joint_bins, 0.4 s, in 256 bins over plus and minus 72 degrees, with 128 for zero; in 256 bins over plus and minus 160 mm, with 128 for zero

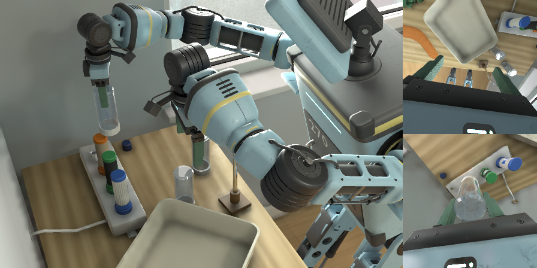R joints 116 41 -84 59 90 -104 -149, 595 -385 330, 0 0 -100, 22 97 0, 57. L joints 123 7 -75 75 -78 110 -108, 468 0 426, 0 0 -100, 0 -100 0, 110. Torso joints 477. Base. Camera 729 874 1201, -24 -73 -63, -95 32 -1

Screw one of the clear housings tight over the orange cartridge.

128 125 128 122 127 128 120 108 128 128 128 128 128 128 128 255 128 128 128 128
